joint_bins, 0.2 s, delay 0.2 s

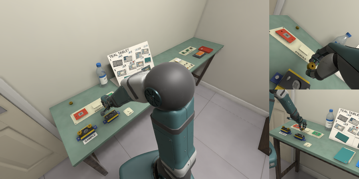R joints -27 13 131 -9 2, 491 237 90, 11 8 -99, 89 43 14, 20, tips 16 28 125, 24 64 125, 6 63 125. Torso joints 612. Base. Camera 19 154 693, 69 -17 -70, -23 -97 0

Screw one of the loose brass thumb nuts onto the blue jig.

130 132 132 123 127 14 128 128 128 128 128 128 128 128 128 128 128 128 128
